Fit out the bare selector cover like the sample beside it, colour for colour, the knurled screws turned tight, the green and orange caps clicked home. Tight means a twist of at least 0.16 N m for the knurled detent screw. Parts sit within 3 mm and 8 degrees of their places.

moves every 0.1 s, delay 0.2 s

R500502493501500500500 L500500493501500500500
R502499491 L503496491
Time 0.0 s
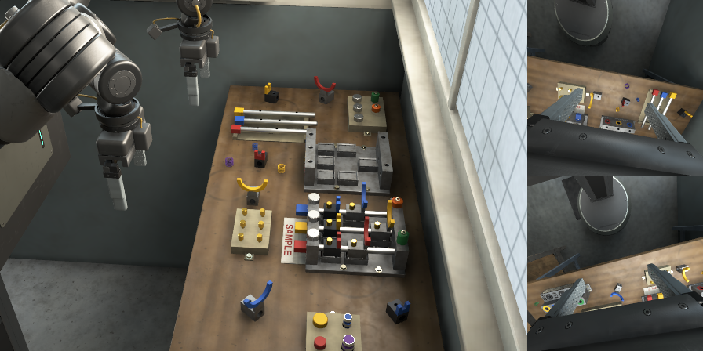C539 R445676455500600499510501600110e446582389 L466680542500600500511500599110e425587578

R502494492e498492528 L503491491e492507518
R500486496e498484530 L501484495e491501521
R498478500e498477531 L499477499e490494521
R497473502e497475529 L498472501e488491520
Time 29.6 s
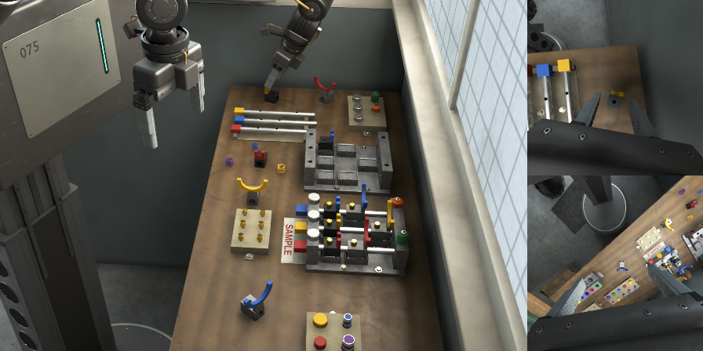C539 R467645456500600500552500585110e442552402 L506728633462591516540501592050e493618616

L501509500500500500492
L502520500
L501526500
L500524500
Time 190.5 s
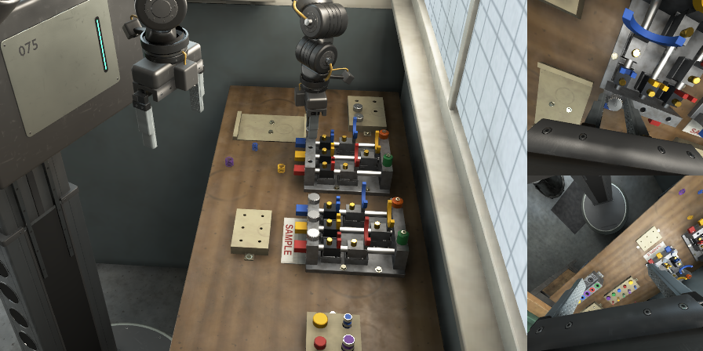C539 R467645456500600500552500585110e442551402 L531725568501600500520500402032e501624609

L500500500500441500500
L500499499500441500500
L500499500500441500500
L499500500500441500500
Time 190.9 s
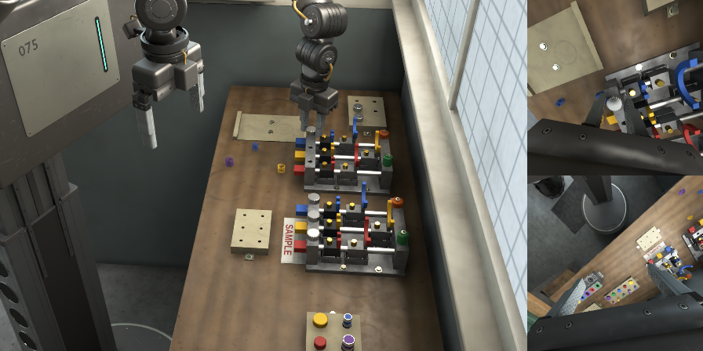C539 R467645456500600500552500585110e442551402 L531725568500600500586500449032e501624609

L499500500500441500500
L499500500501440500500
L500499500501441500500
L500500499500441499500
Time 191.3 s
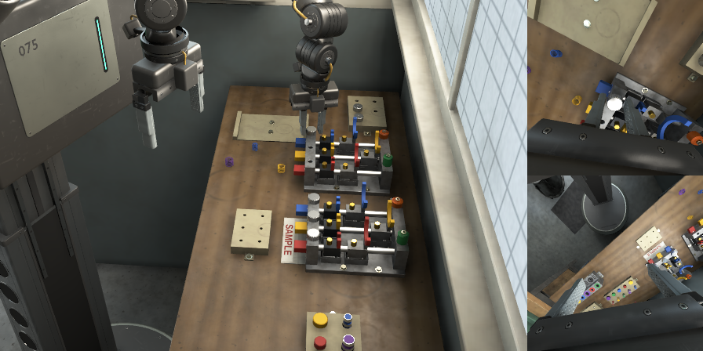C539 R467645456500600500552500585110e442551402 L531725568500600500596500528032e501624609

L500500499500441499500
L499500500500441500500
L500499500500441500500
L500499500500440500500
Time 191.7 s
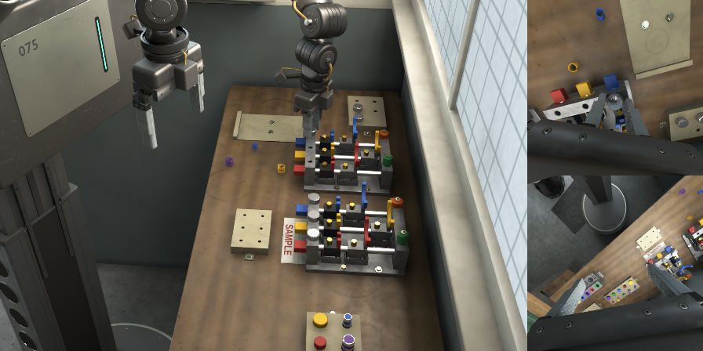C539 R467645456500600500552500585110e442551402 L531725568501600501553499585032e501624609

L500500500500444500467
L499500500500464500500
L499500499500485500500
hold
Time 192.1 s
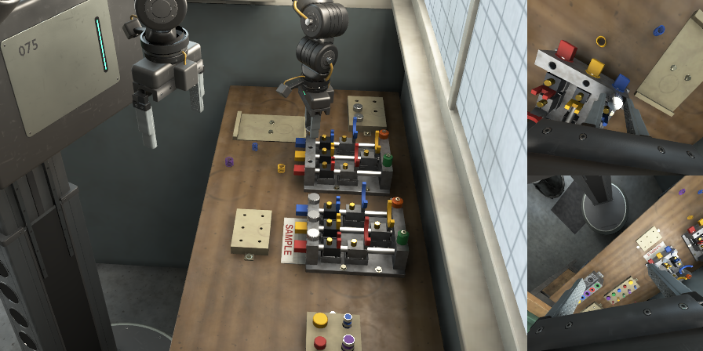C539 R467645456500600500552500585110e442551402 L531725568500600501468499595032e501624609

L500500499500504500500
L500500499500523500500
L500500500500544500500
L500500500500557500500
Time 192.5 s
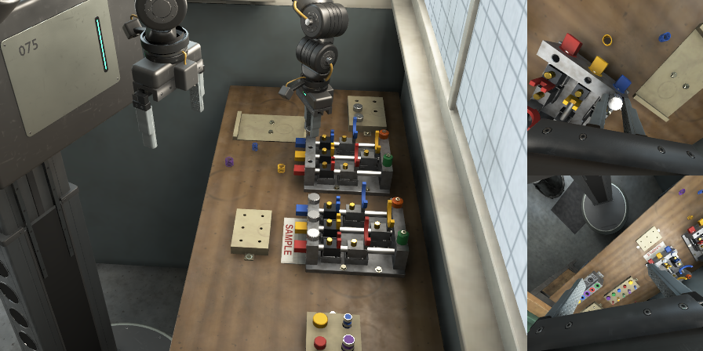C539 R467645456500600500552500585110e442551402 L531725568500600501467499594025e501624609

L500500500500559500500
L500500500500559500500
L500500500500559500500
L500500500500560501500
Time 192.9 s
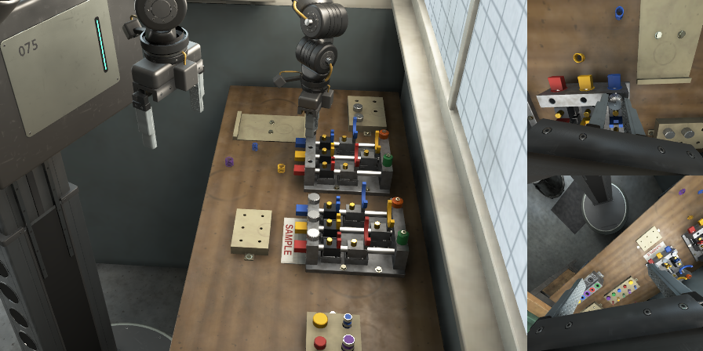C539 R467645456500600500552500585110e442551402 L531725568500600501541499591025e501624609

L500500500500560501500
L500500500500559501500
L500500500500559500500
L500500500500559500500
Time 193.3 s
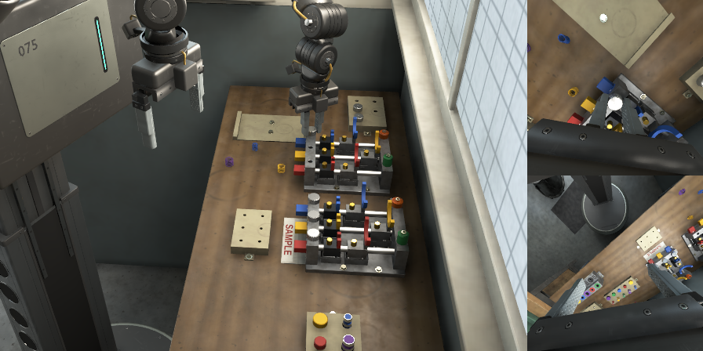C539 R467645456500600500552500585110e442551402 L531725568500600501595499531025e501625609

L501500501500559501500
L501500500500559501500
L501500500500560501500
L501500500500560500500
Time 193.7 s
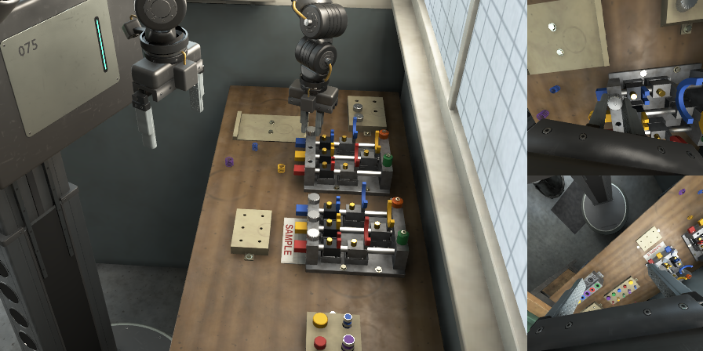C539 R466645456500600500552500585110e442551402 L531725568500600500587500451025e501624609

L501500500500560500500
L501500500500560500500e502497500
L501500500500559500500
L501500500500559500500
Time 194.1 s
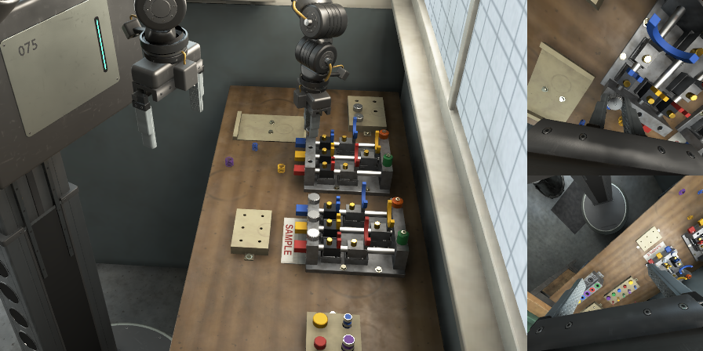C539 R467645456500600500552500585110e442551402 L531726568500600500523500403025e501624609

L501500500500559500500
L501500500500560500500
L501500499500560500500
L501500499500559501500
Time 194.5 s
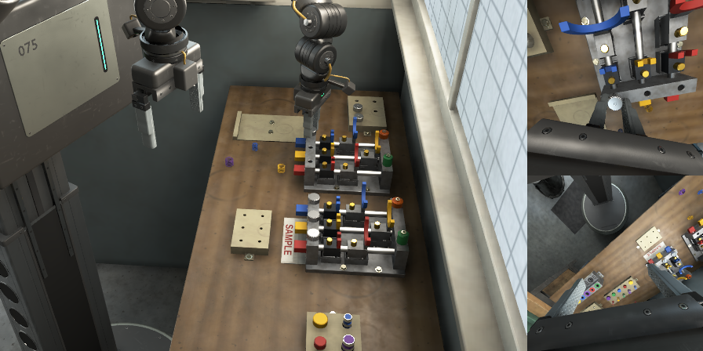C539 R467645456500600500552500585110e442551402 L531726568501600500444501417025e501624609

L501500499500559501500
L501500499500559500500
L501500499500559500500
L501500499500560501500
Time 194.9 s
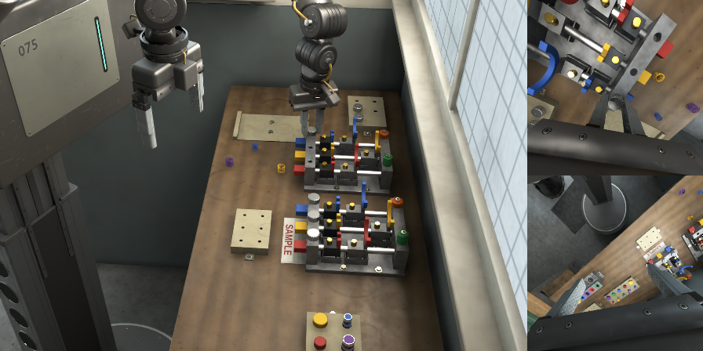C539 R467645456500600500552500585110e442551402 L531726568500600501401501485025e501624609

L500500499500556501500
L500500499500537500500
hold
hold
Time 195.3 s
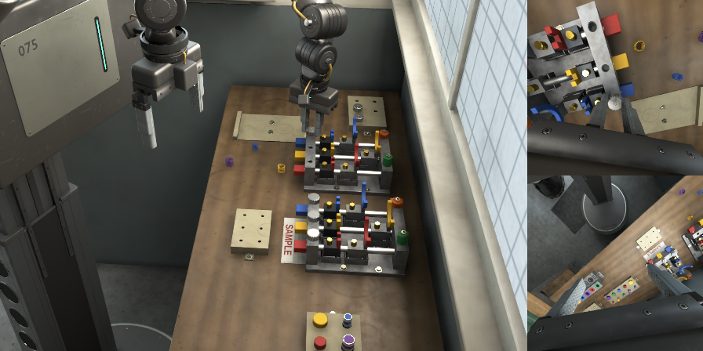C539 R467645456500600500552500585110e442551402 L531726568501600501420500559025e501624609

hold
L500500499500500500510
L500500499500500500508
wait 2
L500500500500487500500
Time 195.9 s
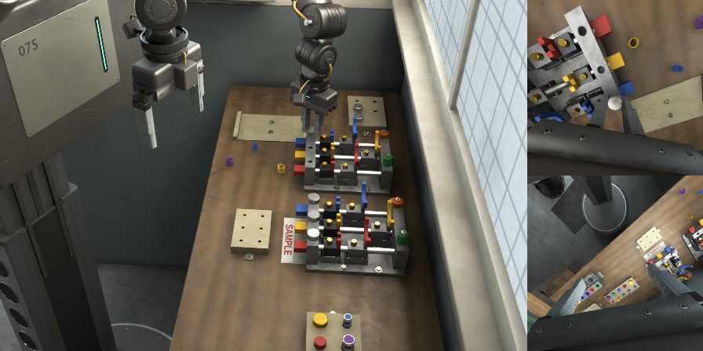C539 R467645456500600500552500585110e442551402 L531726568501600501423500564030e501624609

L499500500500463500500
L499500500500444500500
L499500500500437500500
L500499500500437500500
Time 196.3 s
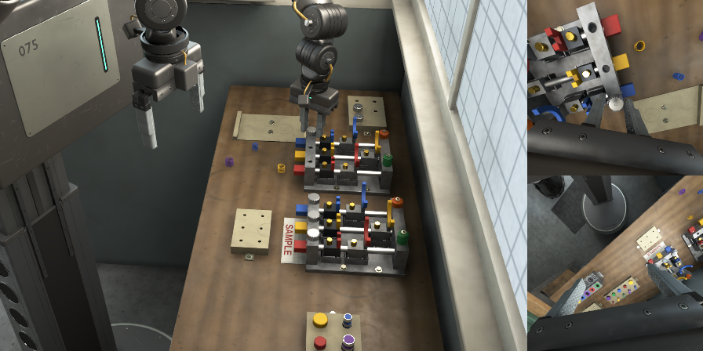C539 R467645456500600500552500585110e442551402 L532726568501600501416500554033e501624609

L500499500500436500500
L500499500500436499500
L500500500500436499500
L500500500500435500500
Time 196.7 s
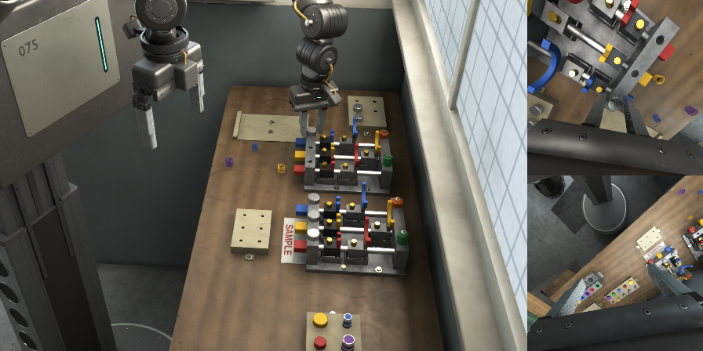C539 R467645456500600500552500585110e442551402 L531726568500600500408500461033e501624609

L500500500500436500500
L500499499500436500500
L499499499501436500500
L499500500501436500500
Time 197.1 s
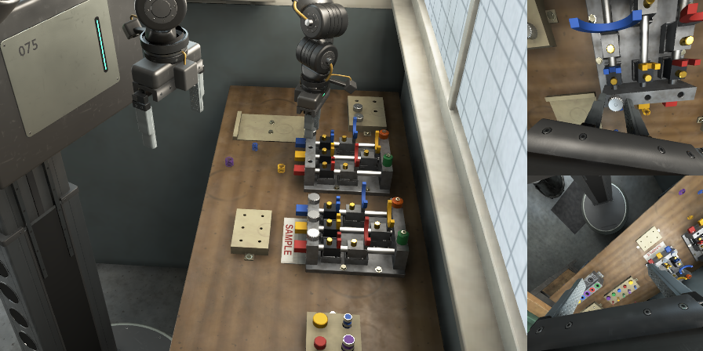C539 R467645456500600500552500585110e442551402 L531726568500600500462500407033e501624609

L499500500500436499500
L500500500500436499500
L500499500500436500500
L500500499500449500467
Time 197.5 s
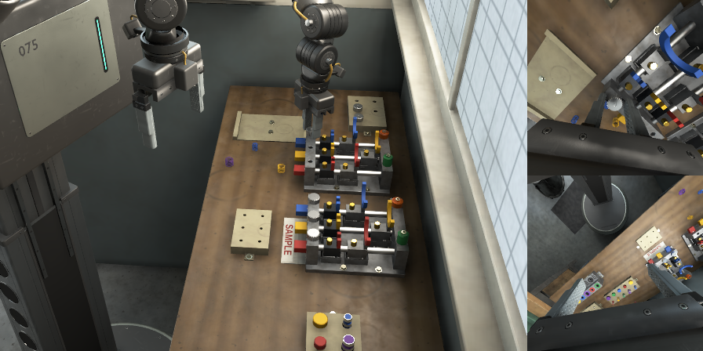C539 R467645456500600500552500585110e442551402 L531726568500600501558500418033e501624609

L500500499500473500500
L500500499500492500500
hold
L500500499500513500500
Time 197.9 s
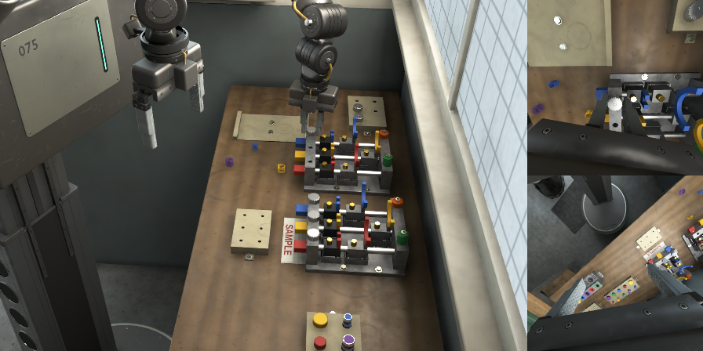C539 R467645456500600500552500585110e442551402 L531726568500600501596500472025e501624609

L500500499500537500500
L500500499500555500500
L500500499500562500500
L500500499500563500500
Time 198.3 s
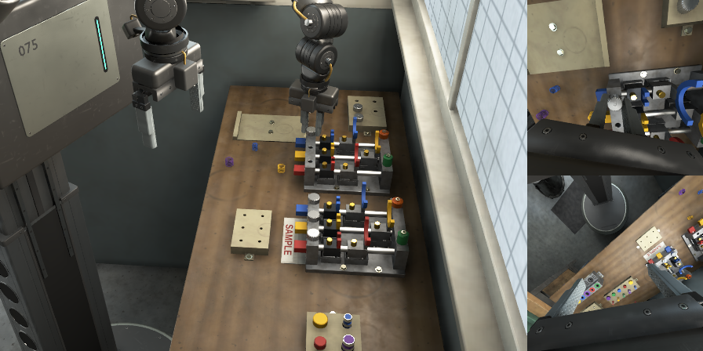C539 R467645456500600500552500585110e442551402 L531726568500600501588500453025e501625609

L500500499500563501500
L500500500500562501500
L500500500500563501500
L500500500500562500500e502498499
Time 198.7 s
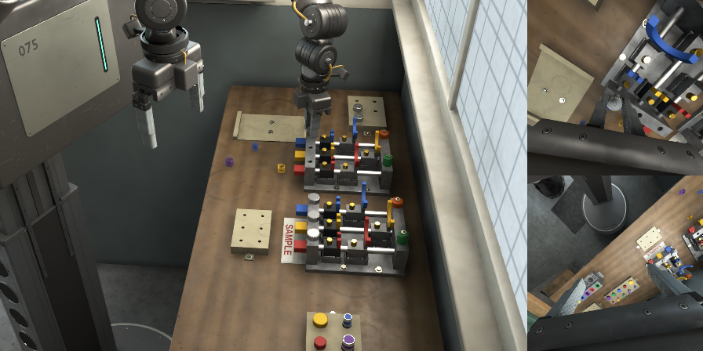C539 R467645456500600500552500585110e442551402 L531726568501600501522500402025e501625609

L500500500500563500500
L500500500500563500500
L500500500500563501500
L500500500500563501500
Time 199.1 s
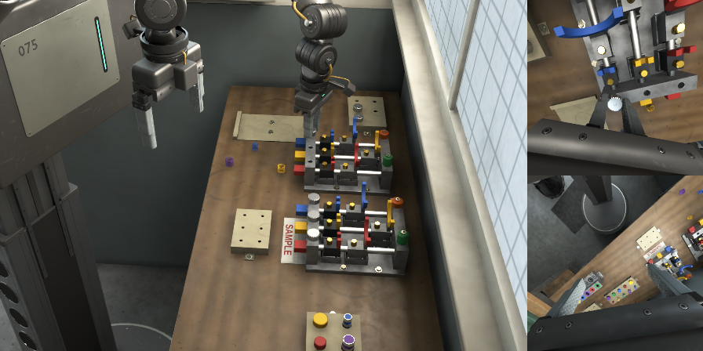C539 R467645456500600500552500585110e442551402 L531726568501600501439501420025e501624609

L500500500500563501500
L500500501500551500500
L501500501500528500500
hold
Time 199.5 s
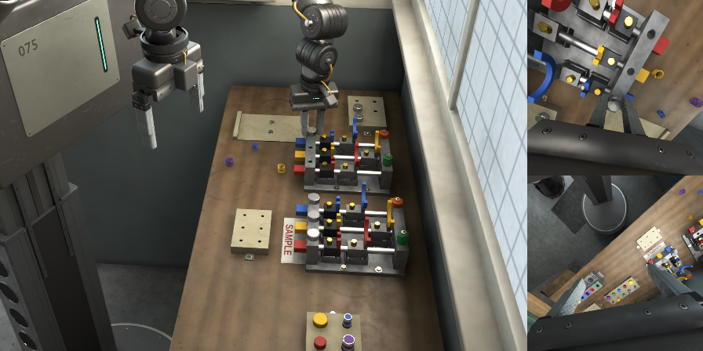C539 R467645456500600500552500585110e442551402 L531726567500600501401500484025e502624609

hold
hold
L500500500500500500510
hold
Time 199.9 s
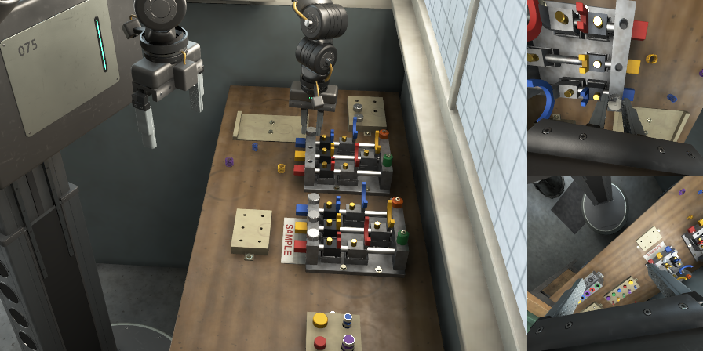C539 R466645456500600500552500585110e442551402 L531726568500600501402500519024e501624609

hold
hold
L500493500500499500500
L502481502500496500500
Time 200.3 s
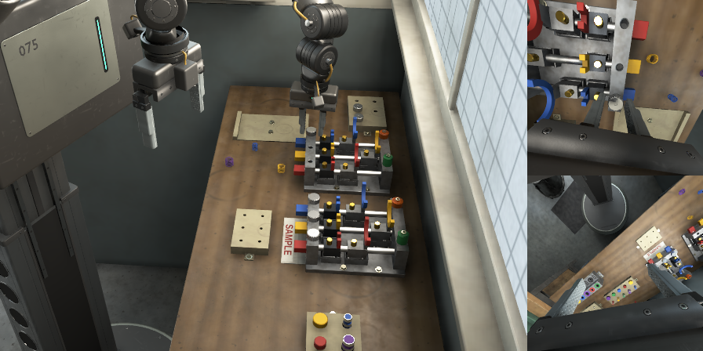C539 R467646456500600500552500585110e442551402 L531726568500600501402500519034e501624609

L507477507500486500500
L513483516500472499500
L517492521500461500500
L519497524500458500500
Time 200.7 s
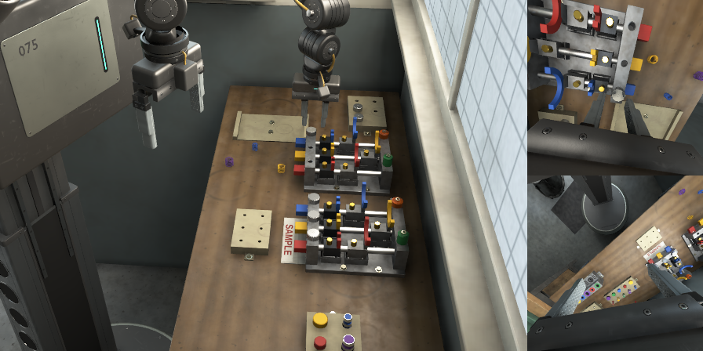C539 R467645456500600500552500585110e442551402 L533719570500600500400500506034e500621610

L519500524500458500503
L519500524500458500500
L519500523500458500500
L519499523501458499500
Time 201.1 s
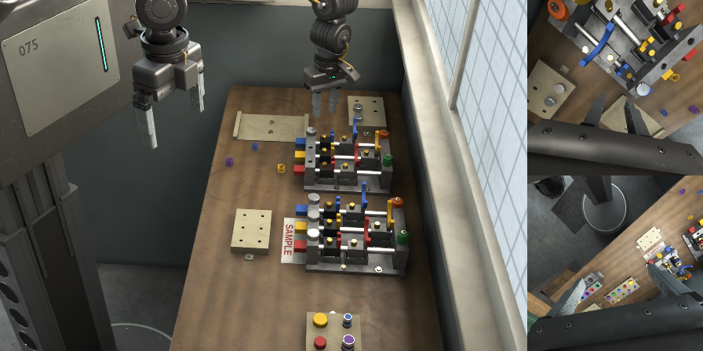C539 R467645456500600500552500585110e442551402 L540718580500600500413500450034e499619611

L519499523501457499500
L519500523501457500500
L519500523500458500500
L519500523500458500500
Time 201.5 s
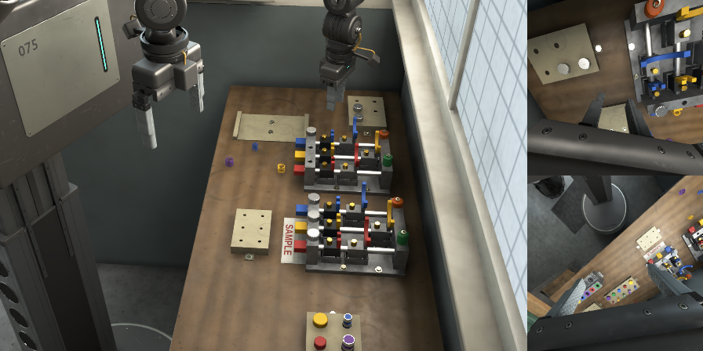C539 R467645456500600500552500585110e442551402 L548718589500600500457500410037e499619611

L519499524501458499500
L518500523501458499500
L519499524501457499500
L519500523500457500500e511510489
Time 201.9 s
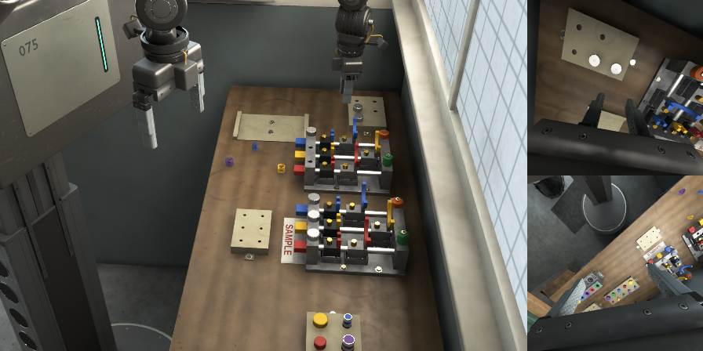C539 R467645456500600500552500585110e442551402 L555718599500600500514500401037e501622609

L519505523500458500503
L519514522500460500500
L514524518501468500500
L508530511501481500500
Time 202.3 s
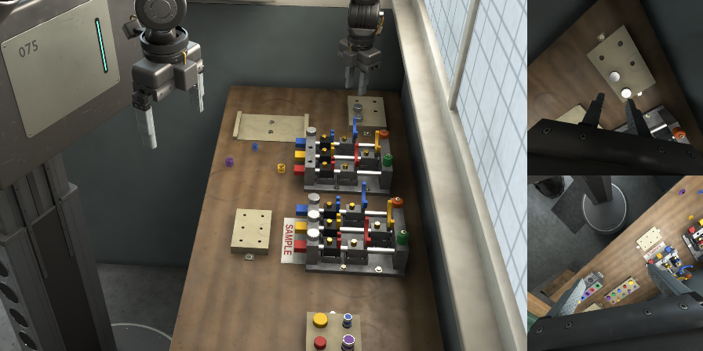C539 R467645456500600500552500585110e442552402 L563720609500600500567500426040e506627605

L503525505501492500500
L500513501
hold
hold
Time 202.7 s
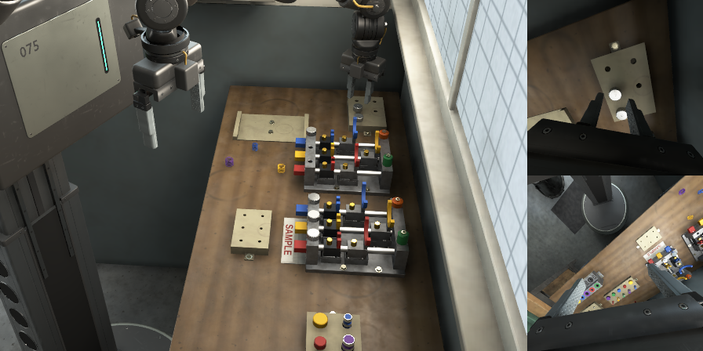C539 R467646456500600500552500585110e442552402 L566730613500600500584500445040e512636597

hold
L500509500500500500496
L500518500
L500519500
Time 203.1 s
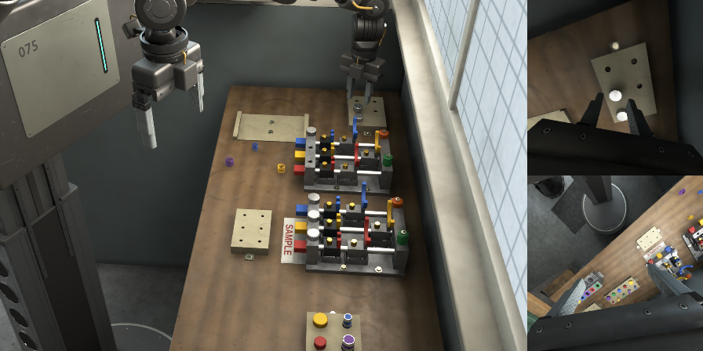C539 R467645456500600500552500585110e442552402 L566730613500600500583500445040e513637596

L500513500
L500506500
L499502500500500499463
hold
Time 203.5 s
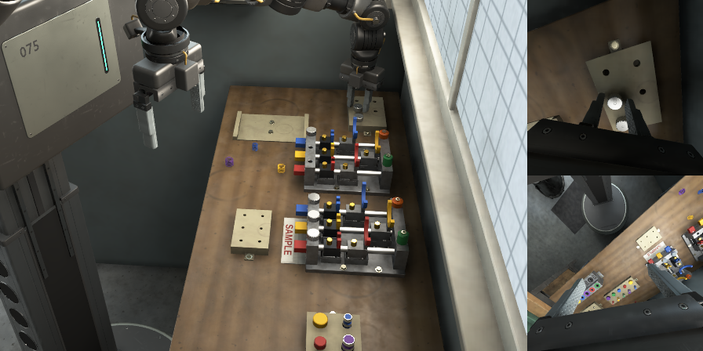C539 R467646456500600500552500585110e442552402 L566736613500600500584500445036e515641592

hold
hold
L500498500
L500487500
L499474499
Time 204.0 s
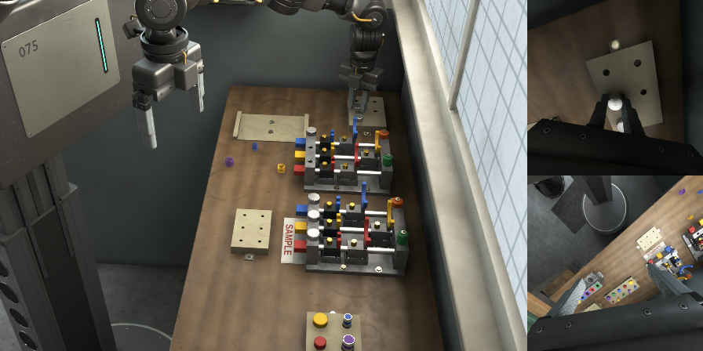C539 R467645456500600500552500585110e442552402 L566737613501600500584499445024e514642593

L496460495500496500500
L492454488500490500500
L485458478500481500500
L478468467500472501500
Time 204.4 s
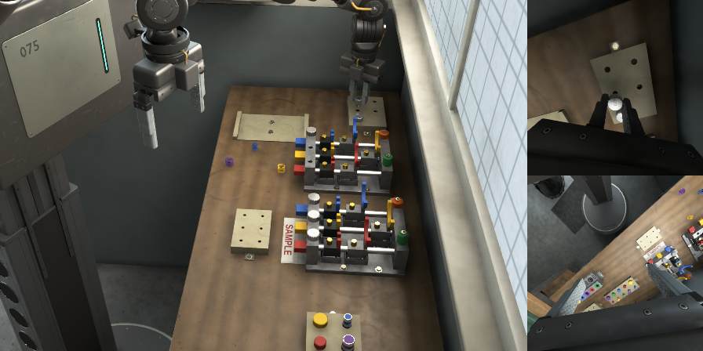C539 R467646456500600500552500585110e442552402 L566731613500600500584500445024e511635599

L473481459500465501500
L471491455499461501500
L470499453499460500500
L470500453499459500500
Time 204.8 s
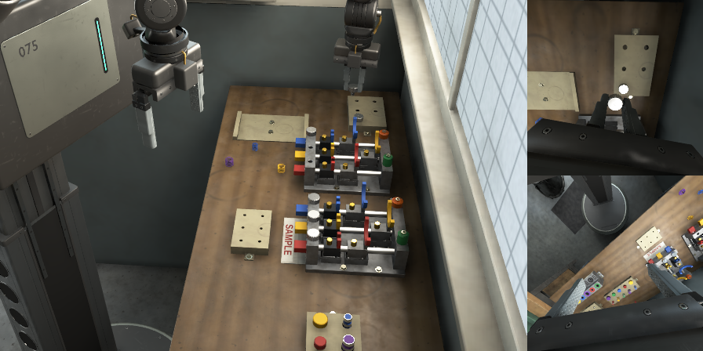C539 R467645456500600500552500585110e442552402 L559715601501600501598500479024e503623608

L469501453499459500500
L470500454499459501500
L470501453499459501500
L471501453500459501500
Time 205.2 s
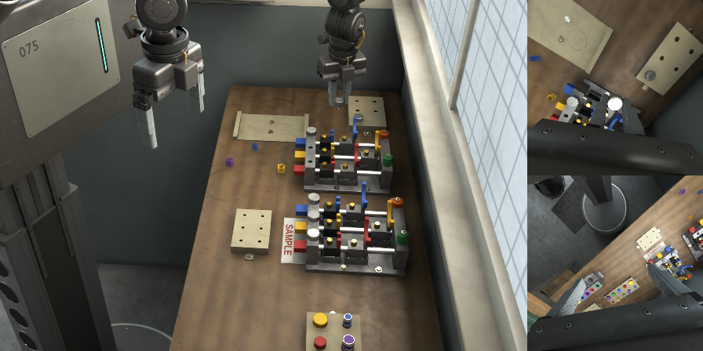C539 R467645456500600500552500585110e442552402 L547714582501600501594499535024e500620611

L471502454500460500500
L472504457500461500500
L479513468500471500500
L488520482500483501500
